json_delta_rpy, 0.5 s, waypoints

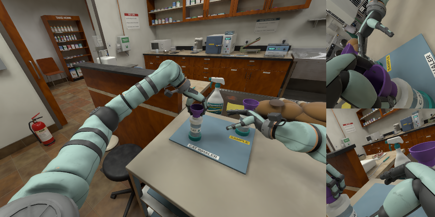R 607 100 139, -16 91 -38, 98 20 7, 81, tips 13 -9 103, 18 87 105, 3 87 105. L 586 222 142, 4 -4 -100, -38 92 -5, 26, tips 13 -20 103, 19 -58 104, 3 -57 104. Base. Camera 137 54 449, 69 52 -51, 57 -82 -7

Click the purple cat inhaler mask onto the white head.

{"right": {"position": {"x": -0.7, "y": 0.0, "z": 0.2}, "thumb": {"thumb_x": 0.3, "thumb_y": 0.5, "thumb_z": 0.8}, "index": {"index_x": 0.2, "index_y": -0.2, "index_z": -0.1}, "middle": {"middle_x": 0.0, "middle_y": -0.3, "middle_z": 0.1}}, "left": {"position": {"x": -0.6, "y": 0.3, "z": -14.1}, "rotation": {"roll": 0.1, "pitch": 0.2, "yaw": 0.0}, "grip": 0.11, "thumb": {"thumb_x": 5.3, "thumb_y": -40.2, "thumb_z": -20.2}, "index": {"index_x": -2.1, "index_y": 27.4, "index_z": -11.3}, "middle": {"middle_x": 0.4, "middle_y": 12.7, "middle_z": -5.1}}, "base": {"forward": 0.0, "left": 0.2, "turn_left": 0.0}}
